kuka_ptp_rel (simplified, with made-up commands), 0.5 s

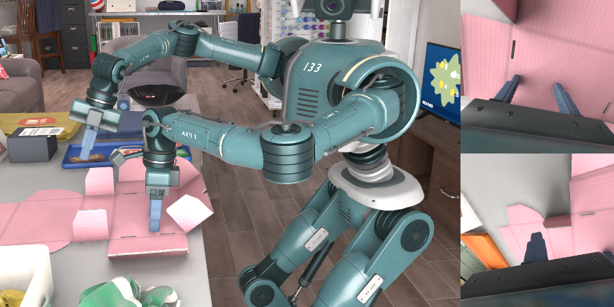R joints 107 15 -112 68 -82 66 -29, 626 -77 106, 34 4 -94, -93 18 -33, 0. L joints 82 32 -86 94 78 -87 53, 502 119 16, 11 -2 -99, -15 -99 0, 70. Torso joints 282. Base. Camera 649 1105 485, -29 -90 -32, -95 31 0

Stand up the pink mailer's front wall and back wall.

R: PTP_REL {A1 -4.61, A2 -0.75, A3 -1.73, A4 -1.32, A5 -3.34, A6 -4.64, A7 1.18}
R: GRIP(0.2)
L: GRIP(69.7)
